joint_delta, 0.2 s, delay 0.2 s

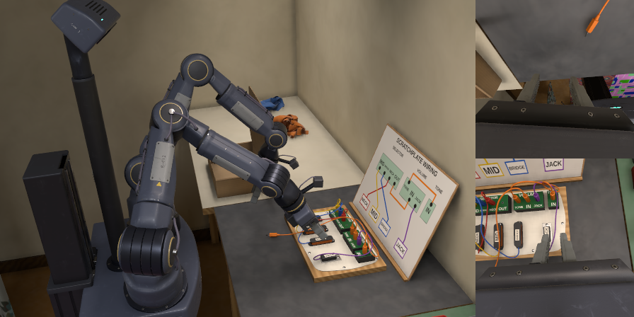R joints -74 71 -73 111 -97 -30 138, 522 -52 141, 56 0 -83, 1 -100 0, 18. L joints -8 35 -11 102 -20 66 0, 391 237 121, -34 9 -94, -24 -97 0, 52. Torso joints 576. Base. Camera 160 -1200 975, 11 89 -44, 98 -17 -8

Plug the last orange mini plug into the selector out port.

R486405370587303340504500 L460756532228517689485478 B500500500
